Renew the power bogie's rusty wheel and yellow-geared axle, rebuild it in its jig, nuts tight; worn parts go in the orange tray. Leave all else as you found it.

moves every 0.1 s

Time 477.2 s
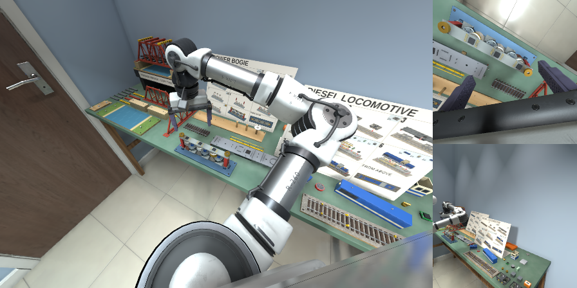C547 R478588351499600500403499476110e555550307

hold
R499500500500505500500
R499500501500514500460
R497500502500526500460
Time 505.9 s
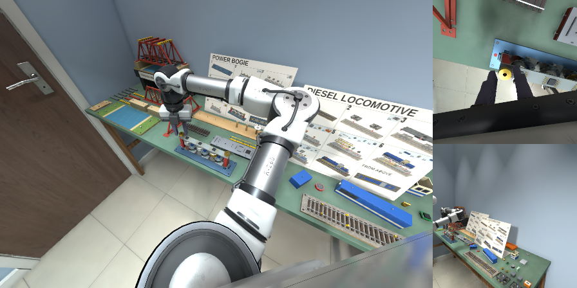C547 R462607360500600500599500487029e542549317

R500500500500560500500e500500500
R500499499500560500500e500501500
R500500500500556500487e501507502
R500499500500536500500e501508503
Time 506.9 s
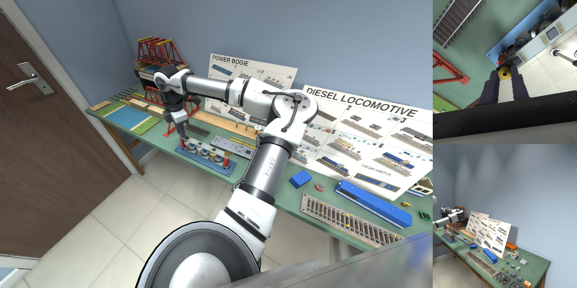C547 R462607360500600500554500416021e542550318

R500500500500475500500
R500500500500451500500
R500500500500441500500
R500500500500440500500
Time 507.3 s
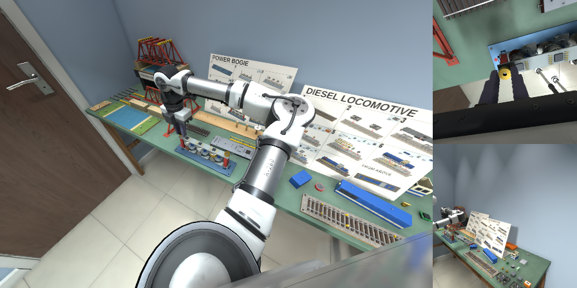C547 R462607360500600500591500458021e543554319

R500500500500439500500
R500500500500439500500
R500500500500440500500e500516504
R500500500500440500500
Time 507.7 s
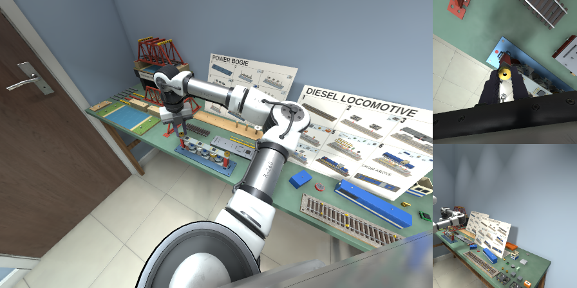C547 R462606360500600500590500543021e543560320

R499500501500439500500
R499500500500439500500e499502501
R499500500500440500500e500495499
R500500500500440500500
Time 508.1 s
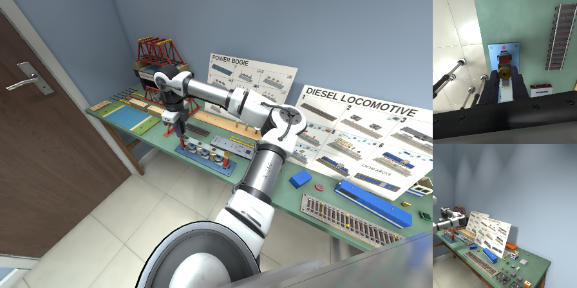C547 R462606360500600500524500597021e543562321

R500500500500439500500
R499500500500439500500e499498500
R499500500500440500500e499493499
R499500500500440500500
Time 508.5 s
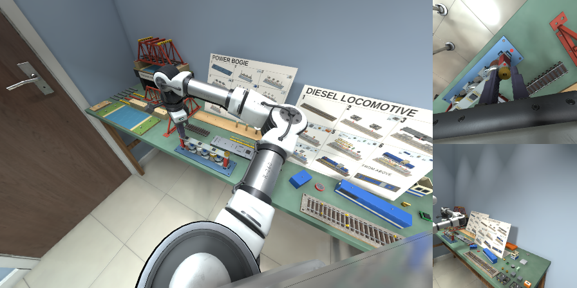C547 R462606361500600501440499580021e543561321

R500500500499439500500
R500500500499439500500e499497500
R500500500500440500500
R500500500500440500500
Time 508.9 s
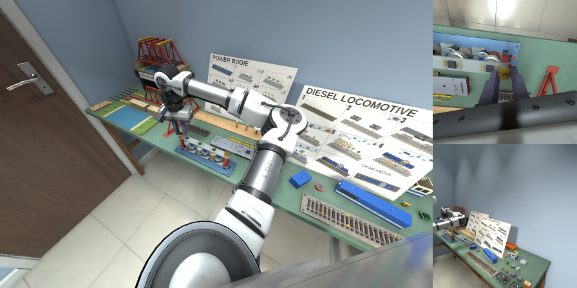C547 R462606361499600500400499505021e543562321

R500500500500439500500
R500499500500443499500
R500499500500464499500
R500499500500486500500
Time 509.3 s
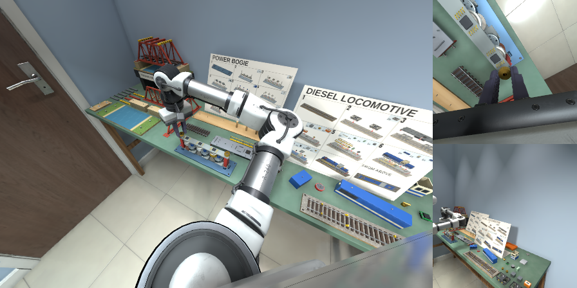C547 R462606360500600500423500436021e542566322

hold
hold
hold
R500493501
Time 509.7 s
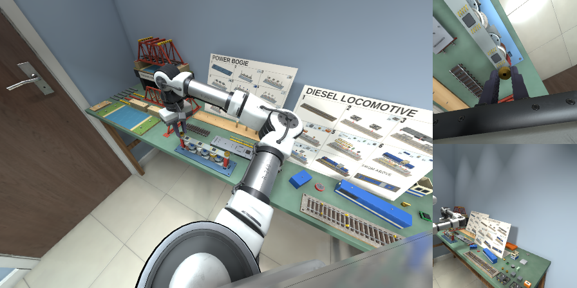C547 R462606360499600500425500434021e543566322

R499487502500501500500e496488500
R496486507500503500500e493480500
R493489514500504500500e489477501
R491492519500505500500e485483504
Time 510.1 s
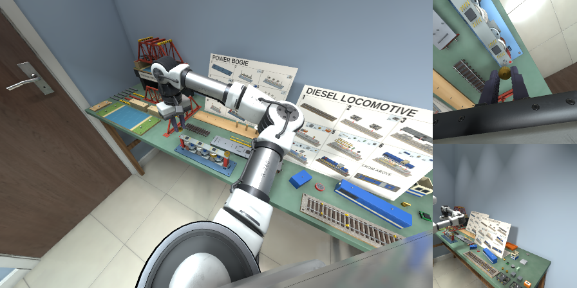C547 R460601364499600500423500437021e540559322

R490497522501506500500
R490504524501507500500
R489512524501507500500
R491523521501505500500
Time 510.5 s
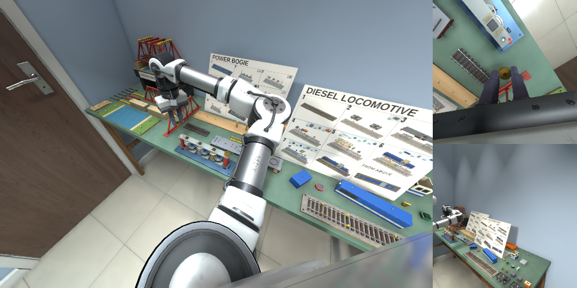C547 R456602373500600500417500444021e532558325

R493533516500504500500
R495539511500503501500
R497540506
R499536503501501500500
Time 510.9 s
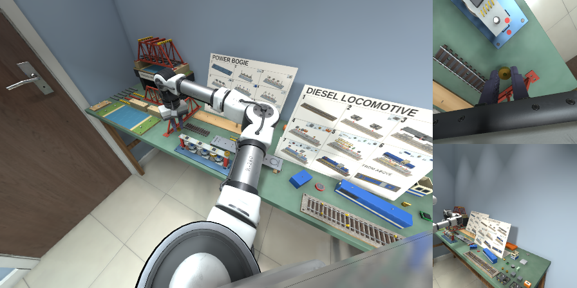C547 R454617378499600500415499448021e530565328

R500529501
R499520500
R500513500
R500506500
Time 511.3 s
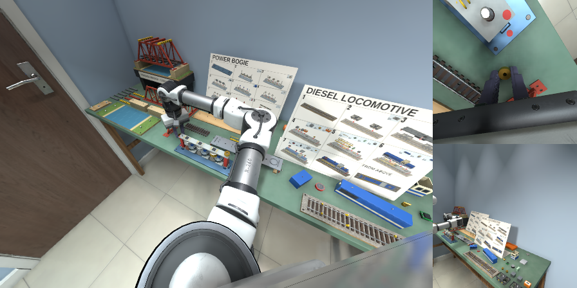C547 R454626379500600501414500448021e530570328

hold
hold
R500501500500500500510
R500501500500500500509
hold
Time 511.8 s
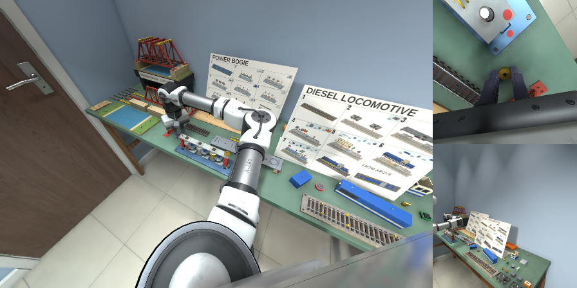C547 R454627379499600501414500448022e530570329

hold
hold
R500499500
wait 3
R500493500
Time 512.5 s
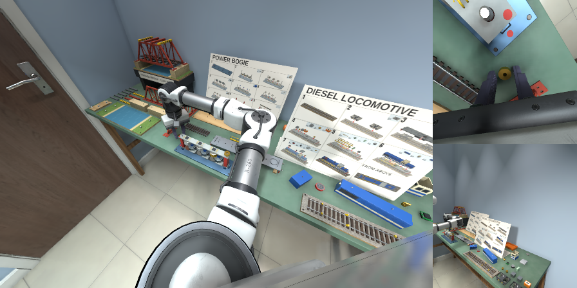C547 R454627379499600501414500448030e530570328

R500485500
R500472500
R500462500
R501452499500502500500
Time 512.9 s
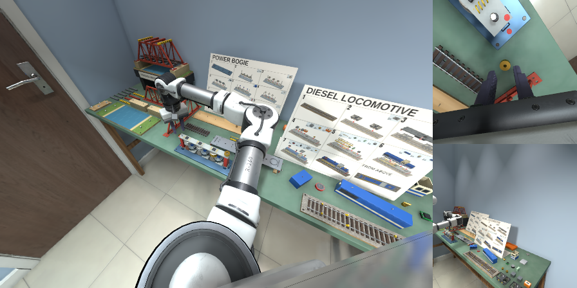C547 R454617379499600501414500448030e530565328

R502448498499507500500
R506453495499518500500
R510462491500529500500
R514474489500539500500
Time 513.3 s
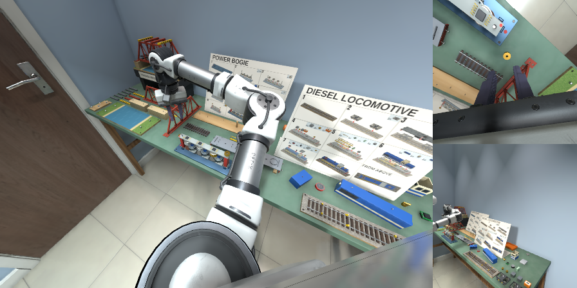C547 R456599377499600501406500465030e530554325

R517484487500545500500
R517493486499547500500
R517498486499549500500
R518500486500550500500
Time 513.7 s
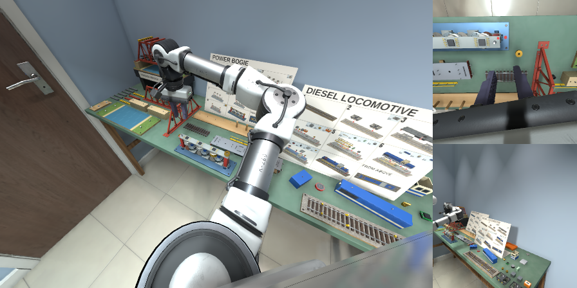C547 R463593371500600500407499537030e537548320

R518501486500550500500
R518500486500550501500
R518500486500550500500e518497486
R518500485500550500500e518499487
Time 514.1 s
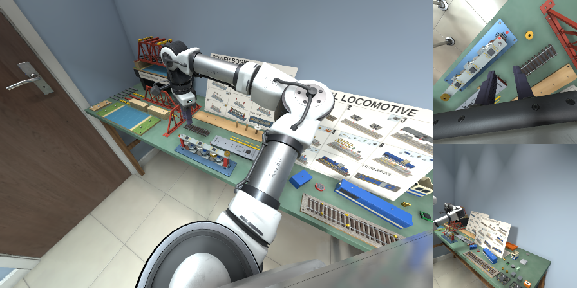C547 R470593366500600501448499585030e545544313

R518501486500550500500e518502487
R518500486500550500500e517502487
R517500486499550501500e516497484
R517500486500551501500e517501485
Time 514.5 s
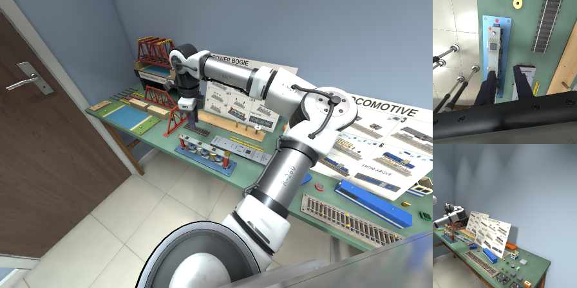C547 R478593359499600500527500596030e553544307

R518500485500551500500e516500484
R518500485499550500500e516502485
R518500485499550500500e515501484
R517500486500550500500e514496481
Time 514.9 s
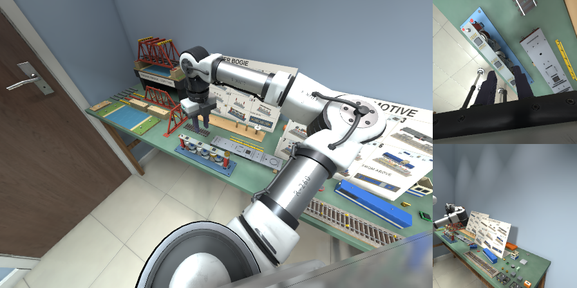C547 R486593353499600500585501553030e560545300

R518500486500550499500e514501483
R518500486500550499500e513499482
R518501486500550500500e514501481
R517499486500550500500e513500481
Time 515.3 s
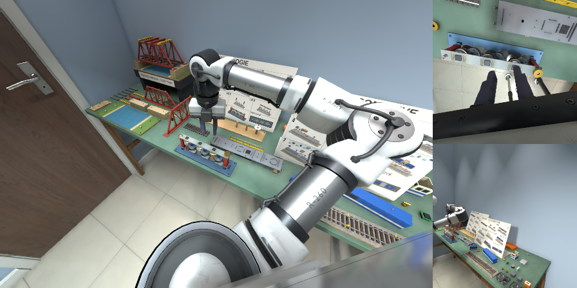C547 R493593348500600500600500492030e565544292

R517500485500550500500e512499480
R518500486499551500500e512501480
R518500486500550500500e510497478
R516500487500546500500e509497479
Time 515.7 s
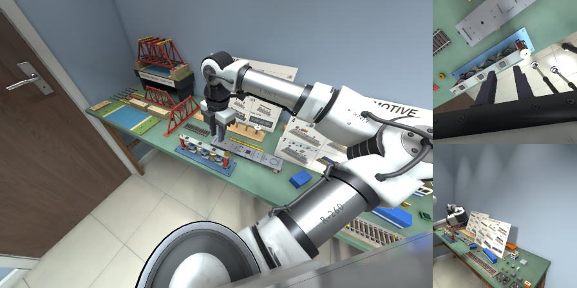C547 R501593341499600500561501421030e571544283

R514501488500541499500e509502484
R513503489499537500500e507501485
R512506491499534500500e505495482
R511513491500529500500e503494483
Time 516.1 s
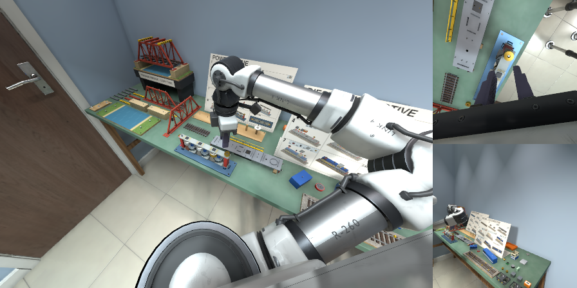C547 R507594336499600500510500400030e574543276

R509520493500524499500e504498487
R505522496500515500500
R502519498500506500500
R500511500
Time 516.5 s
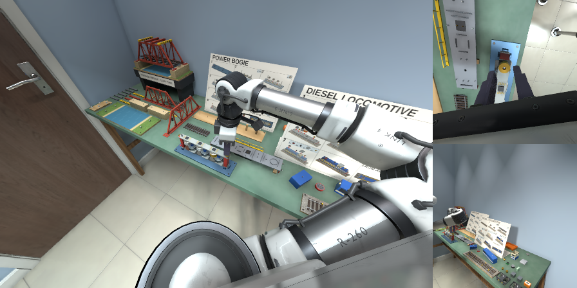C547 R509602334500600500486500401030e575544272

R500504500
R500500500
hold
R500500500
R500504500
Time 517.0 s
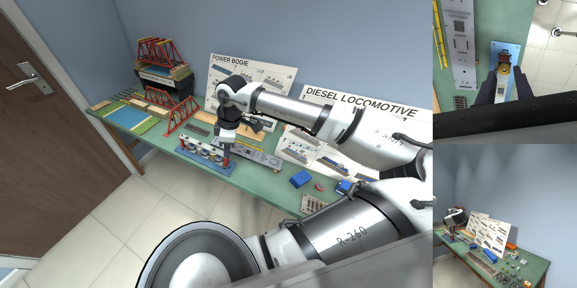C547 R509603334500600500486500401030e575544272

R501508501
R501509501500500501500
R500508500
R500505500
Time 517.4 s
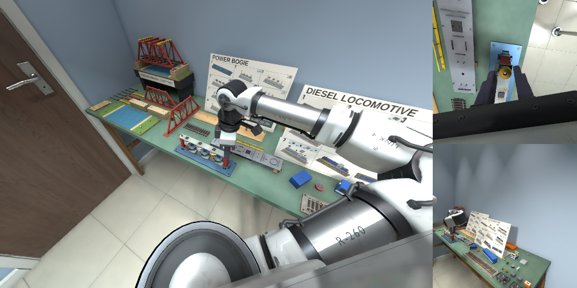C547 R509607335499600500486500401030e576546272

R500502500
hold
R500500500500500500470
hold
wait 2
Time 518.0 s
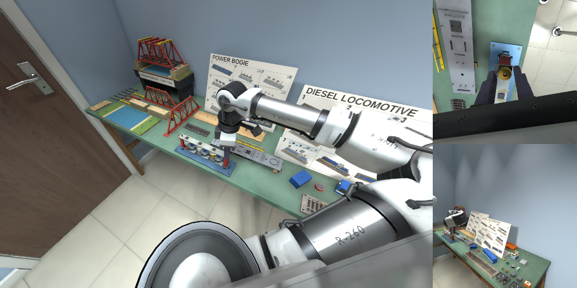C547 R509607335499600500486500401024e576546272

hold
hold
hold
hold
R500500500500475500500
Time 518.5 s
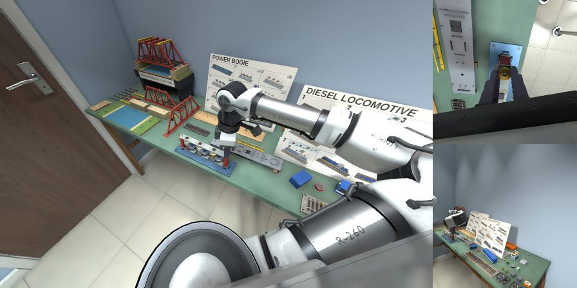C547 R510607335499600500489500401020e576546272

R500500500500451500500
R500500500500440500500
R500500500500440500500
R500500500500439500500e505527508
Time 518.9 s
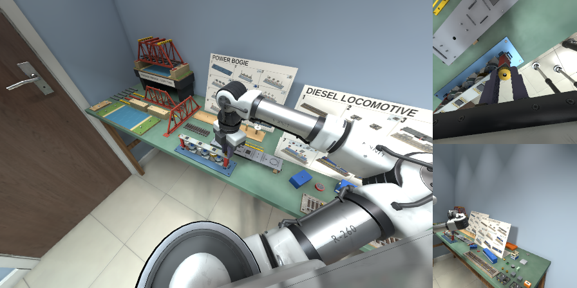C547 R510607335500600500568500427020e578554275

R500499500500439500500
R500499500500439500500
R499500500500440500500e500505502
R500500500500440500500e500501500
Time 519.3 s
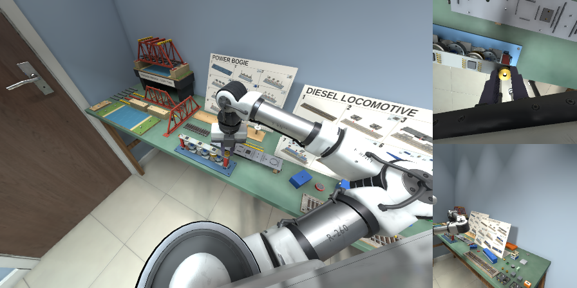C547 R509607335500600501600500507020e579562277

R500499500499439500500e500498500
R500499500499439500500e500498500
R500499500500439500500
R500499500500439500500e500500500
